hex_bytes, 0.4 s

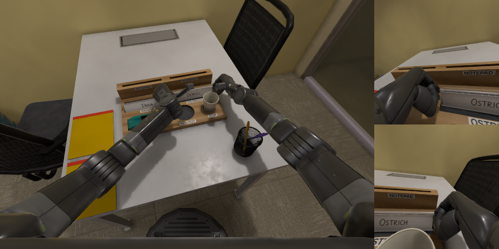R 129 609 638, -51 78 36, 14 -34 93, 0, tips 21 44 81, 18 45 123, 6 43 75, -10 40 67, -22 38 60. L -83 605 584, 16 83 53, 66 31 -69, 0, tips 21 -44 80, 17 -51 125, 6 -44 74, -10 -40 66, -22 -38 59. Base. Head 0 54. Camera 657, 0 83 56, 100 0 0

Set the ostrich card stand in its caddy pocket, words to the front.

7D17A67FC800800800FFF80080080080E79E7E88008008008008008008008008007C586B7FF800800800FFF8008008008058297F5800800800800800800800800800800800800800800
